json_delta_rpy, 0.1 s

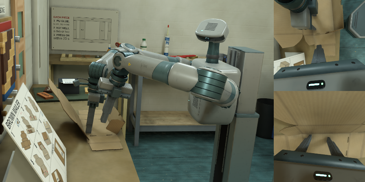R 659 180 16, 13 0 -99, -3 -100 0, 70. L 602 318 104, 26 -17 -95, -96 -15 -23, 0. Base. Camera 674 1583 551, -15 -96 -25, -99 14 6

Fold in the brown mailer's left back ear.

{"right": {"position": {"x": 0.4, "y": 0.3, "z": 0.0}, "grip": 0.55}, "left": {"position": {"x": 0.2, "y": 0.2, "z": 0.3}}}
